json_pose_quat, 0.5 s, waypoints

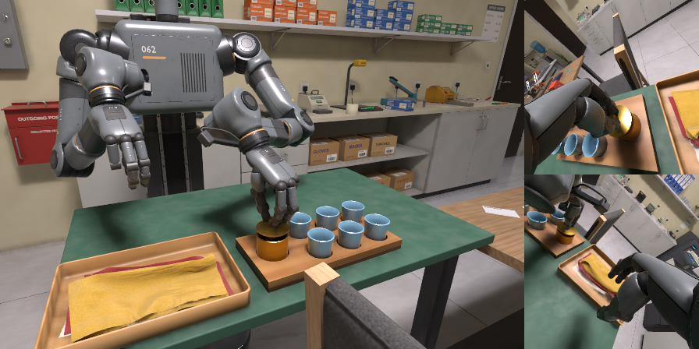R 434 -151 179, 0 0 -100, 99 17 0, 61, tips 17 8 124, 27 85 125, 6 86 125, -13 40 67. L 574 83 103, 0 0 -100, -91 -42 0, 7, tips 17 -34 123, 24 -58 124, 6 -58 124, -14 -43 56. Base. Camera 1052 -159 381, -86 39 -34, 42 91 1
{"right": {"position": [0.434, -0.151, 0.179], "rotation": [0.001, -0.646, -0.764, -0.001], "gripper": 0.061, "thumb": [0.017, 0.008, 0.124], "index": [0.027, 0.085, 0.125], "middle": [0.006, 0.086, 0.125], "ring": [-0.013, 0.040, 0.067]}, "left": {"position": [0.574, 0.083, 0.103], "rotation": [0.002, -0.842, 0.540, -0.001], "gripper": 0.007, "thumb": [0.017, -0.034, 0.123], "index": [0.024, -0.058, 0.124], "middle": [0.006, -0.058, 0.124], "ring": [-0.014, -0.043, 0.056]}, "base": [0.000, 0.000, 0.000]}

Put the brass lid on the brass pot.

{"right": {"position": [0.433, -0.150, 0.179], "rotation": [-0.001, -0.640, -0.768, -0.003], "gripper": 0.062, "index": [0.027, 0.086, 0.125]}, "left": {"position": [0.573, 0.083, 0.093], "rotation": [0.001, -0.846, 0.533, -0.001], "gripper": 0.000, "thumb": [0.017, -0.042, 0.121], "index": [0.025, -0.054, 0.124], "middle": [0.006, -0.055, 0.123], "ring": [-0.013, -0.043, 0.056]}}
